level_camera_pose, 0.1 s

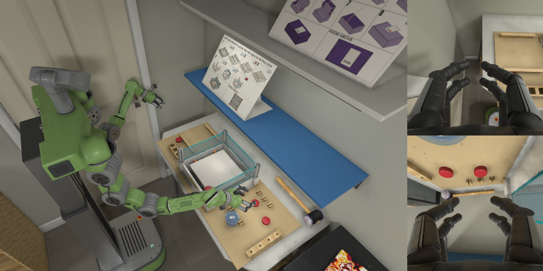R 224 1095 656, 76 56 32, -38 -1 92, 56, tips 18 -36 146, 18 36 147, -18 36 146, -18 -36 146. L -296 1010 1344, 55 77 33, 51 0 -86, 18, tips 18 17 147, 18 -17 147, -18 -17 146, -18 17 146. Base. Camera 1240, 0 70 71, 100 0 0
R556774414576556532462499592056t500500500i500500500m500500500r500500500 L426753586555577533551500414018t500500500i500500500m500500500r500500500 B500500500

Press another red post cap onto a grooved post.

Rt500501500m500499500 Lr500501500 B500498500
